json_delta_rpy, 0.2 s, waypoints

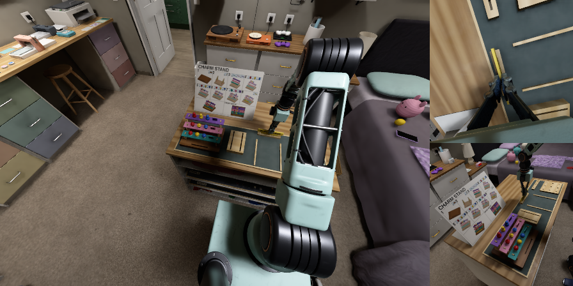R 597 -50 64, 0 0 -100, -100 0 0, 5. Base. Camera -11 151 730, 54 13 -83, 23 -97 0

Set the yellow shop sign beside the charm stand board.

{"arm": {"position": {"x": -3.0, "y": 6.8, "z": 31.4}, "rotation": {"roll": 0.0, "pitch": 0.1, "yaw": 0.0}, "grip": 0.00}, "base": {"forward": 0.1, "left": 0.0, "turn_left": 0.0}}
